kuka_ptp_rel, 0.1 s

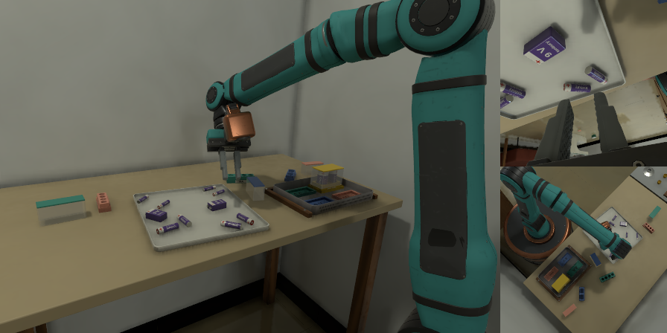R joints -24 7 108 18 98 -151, 505 278 100, -60 7 -80, -12 -99 0, 23. Camera -243 541 367, 88 -37 -29, -37 -93 6

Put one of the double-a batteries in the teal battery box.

PTP_REL {A1 -2.06, A2 1.59, A3 -1.21, A4 -0.44, A5 1.73, A6 -1.21}
